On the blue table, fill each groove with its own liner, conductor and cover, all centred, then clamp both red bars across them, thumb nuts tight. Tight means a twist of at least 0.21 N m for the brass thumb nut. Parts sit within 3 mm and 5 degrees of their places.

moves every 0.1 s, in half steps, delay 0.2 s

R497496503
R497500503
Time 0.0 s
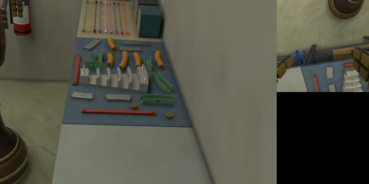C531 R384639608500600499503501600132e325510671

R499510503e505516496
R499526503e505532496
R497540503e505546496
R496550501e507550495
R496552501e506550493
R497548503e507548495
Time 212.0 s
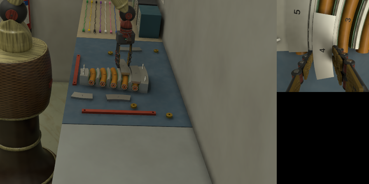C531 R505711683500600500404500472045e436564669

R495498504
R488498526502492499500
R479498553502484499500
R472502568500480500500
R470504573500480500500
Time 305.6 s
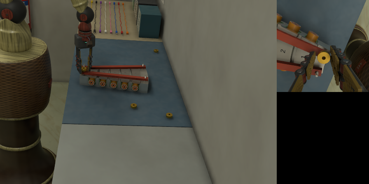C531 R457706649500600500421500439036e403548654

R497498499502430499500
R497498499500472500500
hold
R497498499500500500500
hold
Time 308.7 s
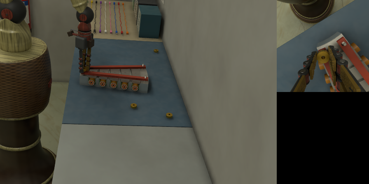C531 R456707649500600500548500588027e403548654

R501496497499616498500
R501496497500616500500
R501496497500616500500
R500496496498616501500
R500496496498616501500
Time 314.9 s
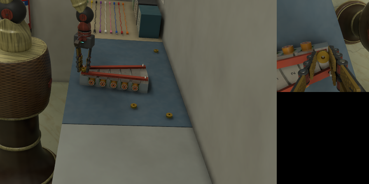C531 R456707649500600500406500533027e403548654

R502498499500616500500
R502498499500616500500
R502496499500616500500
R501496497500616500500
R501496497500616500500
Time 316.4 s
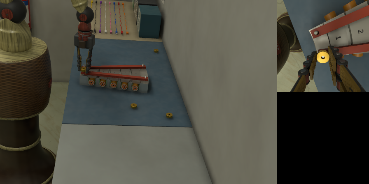C531 R456707649500600500597500476027e403548654

R498496494498616501509
R498496494500608500500
R499496496500572500500
R497496497
hold
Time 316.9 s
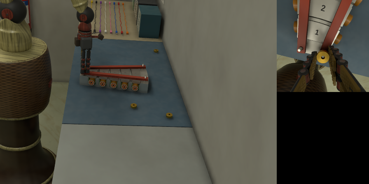C531 R456707649500600500531500405028e403548654

hold
hold
hold
hold
R497498499500456500500
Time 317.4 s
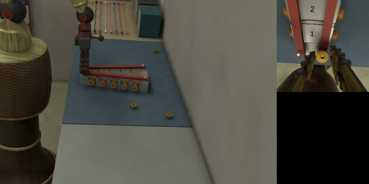C531 R456707649500600500519500402036e403548654

R497498499500410500500
R497498499500386500500
R499496498500384500500
R499496498502384499500
R497496499502384499500
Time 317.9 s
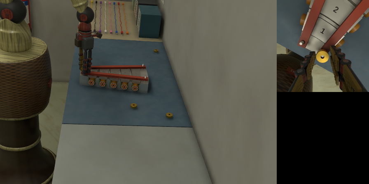C531 R456707649500600500571500430036e403548654

R497498499502386499500
R497498499500384500500
R499498498500384500500
R497498499502384499500
R497496499502384499500
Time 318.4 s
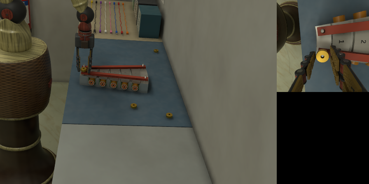C531 R456707649500600499597500524036e403548654

R497496497500384500500
R499496496500384500500
R497498499500386500500
R499498498502386499500
R497498499502384499500
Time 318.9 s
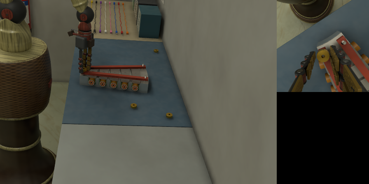C531 R456706649500600499531501595036e403548654

R497498499500384500500
R497498499500384500500
R497498499500384500500
R499496498502384499500
R497496499502384499500
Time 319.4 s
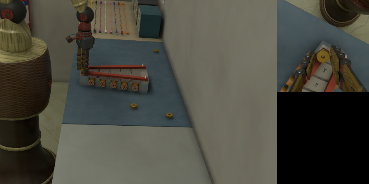C531 R456707649500600500436500577036e403548654

R497496499502386499500
R497498499500384500500
R499498498499384498500
R499498498499384498500
R497498499502386499483
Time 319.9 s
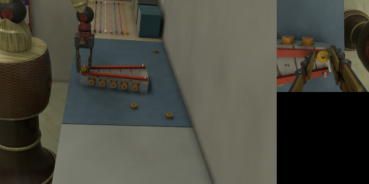C531 R456707649500600500401500485036e403548654

R497496499502384499500
R497496499500392500500
R497496499500430500500
R497498499500472500500
hold
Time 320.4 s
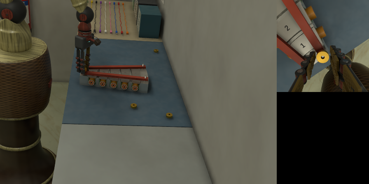C531 R456707649500600500456500410033e403548654

R497498499500500500500
hold
hold
hold
R497498497500544500500
R497498497500590500500
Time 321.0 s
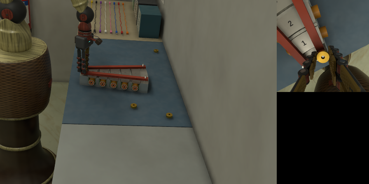C531 R456707649500600500461500408027e403548654

R497498499500614500500
R497498499500616500500
R497498499500616500500
R497498499500616500500
R499498498500616500500
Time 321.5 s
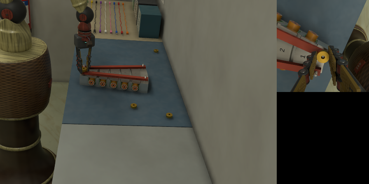C531 R456707649500600500407500464027e403548654

R500498500498616501500
R500498500498616501500
R500498500500614500500
R500498500502614499500
R502498499500616500500
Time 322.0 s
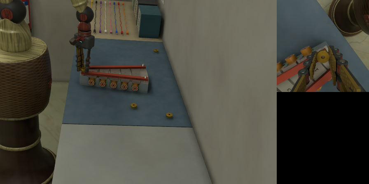C531 R456707649500600499420501560027e403548654

R502498499500616500500
R502498499500616500500
R501498497499616498500
R501496497499616498500
R501496497499616498500
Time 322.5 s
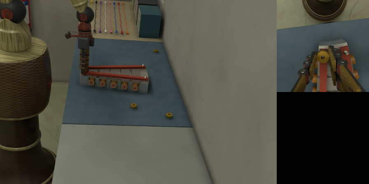C531 R456707649499600500509500600027e403548654

R503496497497616499500
R503496497497616499500
R502496495497616499500
R500496496499616498500
R500496496498616501500
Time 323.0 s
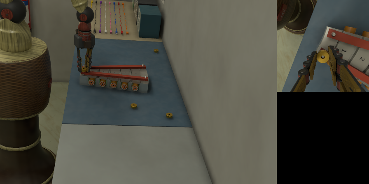C531 R456707649500600500589500545027e403548654

R500496496498614501500
R500496496498614501500
R500496494497616499500
R498496494497616499510
R498496494498616501509
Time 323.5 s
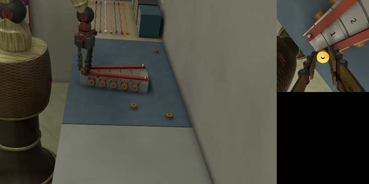C531 R456707649500600500586501448027e403548654

R498496494498608501500
R499496496498570501500
R497496499499528498500
hold
R497498499500500500500
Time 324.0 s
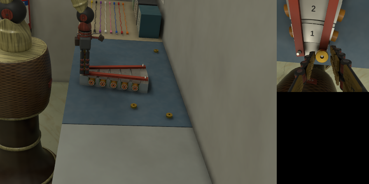C531 R456707649500600500521500402037e403548654

hold
hold
hold
hold
R505470496500492500509
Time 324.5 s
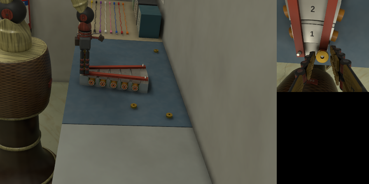C531 R456707649500600500520500402036e403548654

R517448489500480500500
R551450470501452497500
R579472454502426499500
R597490445500410500500
R597496445500406500500
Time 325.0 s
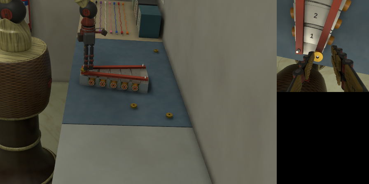C531 R463699645501600500542500409044e400546653

R586498449499404498500
R578494452499404498500
R575496455499404498500
R576496457501404497500
R576498457501406497500
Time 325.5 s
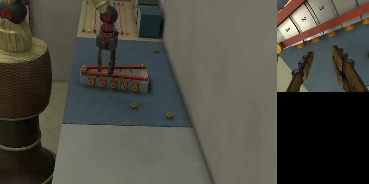C531 R486698632499600500595501469045e416551647

R576498457501406497500
R572498458499404498500
R572496458499404496500
R570496459499406496500
R570498459501406497500
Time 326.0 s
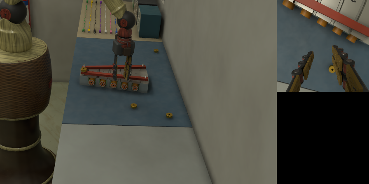C531 R506698621499600501586501550045e429559641

R572498458501404497500
R574498458499404498500
R574496458499406496500
R575498459499406496500
R576498459501404497500
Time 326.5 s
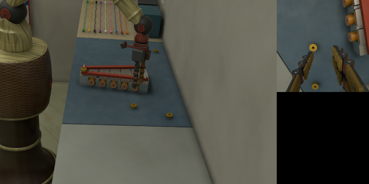C531 R524698611499600500520500598045e441568635

R578498456499404498500
R581498453499406496500
R584500452500406496500
R587512453501406497500
R585530453499408498500
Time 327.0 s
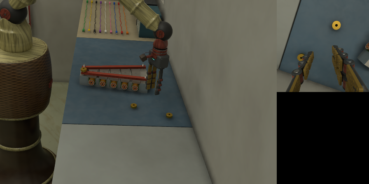C531 R545699599499600500441499581045e454582629

R568556464499428496500
R546572474499452496500
R519570489499476496500
R506554498
R499528503
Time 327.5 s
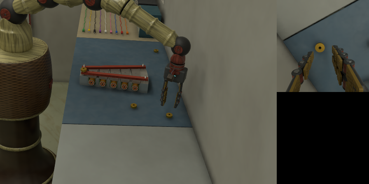C531 R563711589499600500405498532045e467607622

R497508503499500498500
hold
hold
R496498501
hold
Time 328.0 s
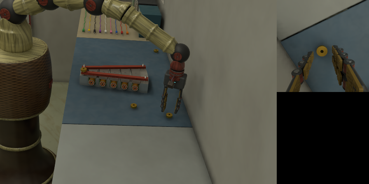C531 R563717589500600500405500530045e469612622

hold
R496494506
hold
hold
hold
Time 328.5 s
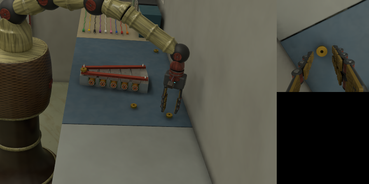C531 R563717589500600500405500530045e469612622

R498502501500476500500
R499510498499454498500
R499518498499446498500
R499520498500452500500
R498522501500470500500
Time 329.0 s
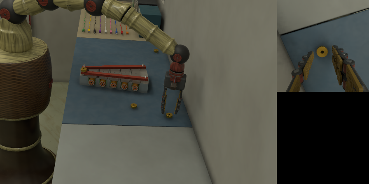C531 R563719589500600500401500510045e469613622

R496522501500488500474
R495514504
R497502503
hold
hold
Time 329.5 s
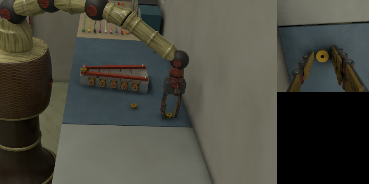C531 R563724589500600500400500492042e470617621

hold
hold
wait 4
R496492501
R496478501
R498458501
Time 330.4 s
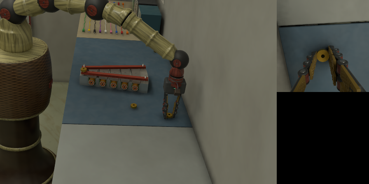C531 R563724589500600500400500492027e470617621

R499430503
R497414503
R497404503
R496410501500500500500
R496426501
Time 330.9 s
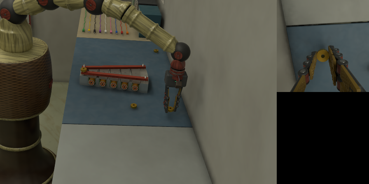C531 R564710589500600500400500492027e468608622

R496444501
R497468503
R497486503
hold
hold
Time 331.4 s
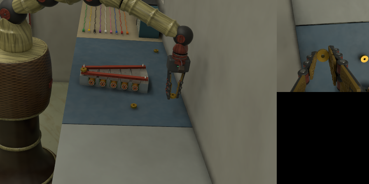C531 R563696589500600500400500492027e466603623

hold
B500504500
B498515500
B496531500
B495545500
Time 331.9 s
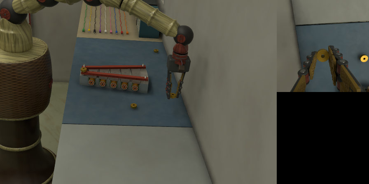C531 R563697589500600500400500492027e466603625

B495554500
B494557500
B494553500
B495543500
B497528500
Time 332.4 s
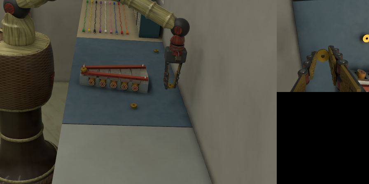C531 R562696612500600499400500492027e464602646

B499513500
hold
hold
hold
R496492508
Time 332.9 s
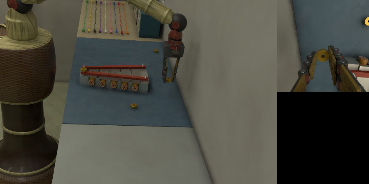C531 R561697623500600500400500492027e464603657

hold
hold
hold
R485476512500484500500
R472456523500466500500
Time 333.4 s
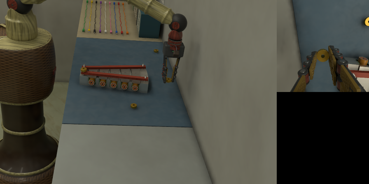C531 R561696624500600500400500492027e464603658

R458450537499454498500
R447466546500450500500
R446484550500448500500
R450492549501446502500
R449496547501446502500
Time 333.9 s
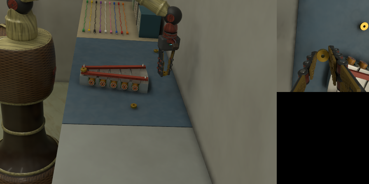C531 R554690630501600500406501465027e457589662

R447498546501446502500
R444498549500448500500
R445502548500452500500
R458512537500466500500
R474520521501480502500
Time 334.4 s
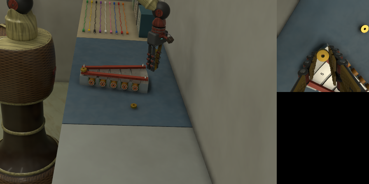C531 R541690641501600500433500426027e448576668

R488516509
hold
hold
hold
hold
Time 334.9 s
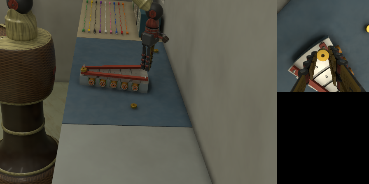C531 R535694647500600500447500415027e446574671

hold
hold
R501496502
R501496502
hold
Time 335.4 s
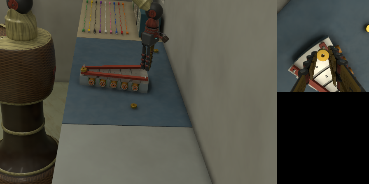C531 R535693647500600500447500415027e446574671

hold
R493522498
R490544495502500499500
R490550495
R497528497
